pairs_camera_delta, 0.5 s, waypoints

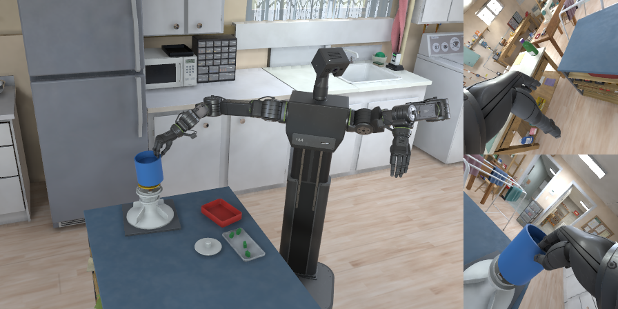R -308 5 1974, -32 91 25, -76 -10 -64, 0, tips 13 37 103, 20 48 105, 6 47 105, -8 34 52, -17 33 47. L 585 48 1666, -4 89 45, 23 -43 87, 81, tips 13 10 103, 18 -89 104, 3 -90 105, -11 -90 102, -24 -88 86. Base. Camera 1202, 4 -89 -45

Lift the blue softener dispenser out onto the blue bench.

R: position x=+1 y=-23 z=-13 rotation rx=+0.0 ry=-0.1 rz=+0.1 grip=+1 thumb thumb_x=+7 thumb_y=+36 thumb_z=-28 index index_x=-5 index_y=-25 index_z=-14 middle middle_x=-3 middle_y=-24 middle_z=-16 ring ring_x=+0 ring_y=+0 ring_z=-3 little little_x=+0 little_y=+1 little_z=-3 | L: position x=-1 y=+1 z=-1 | base forward=+0 left=+0 turn_left=+0.0
